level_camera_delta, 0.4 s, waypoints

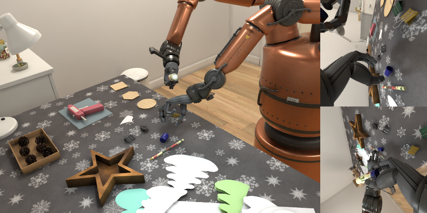R -1 450 946, 17 -36 -92, -20 90 -39, 17, tips 12 23 104, 20 53 105, 5 53 105, -8 36 47. L -19 575 848, -38 84 -39, 88 21 -42, 38, tips 13 -14 104, 20 -65 105, 5 -65 105, -9 -34 55. Camera 642, -5 51 86, 100 10 0

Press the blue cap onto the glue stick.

R500500500500500500485t501515496i499491497m500492497r500500500 L492517495500500500500t500500500i500500500m500500500r500500500
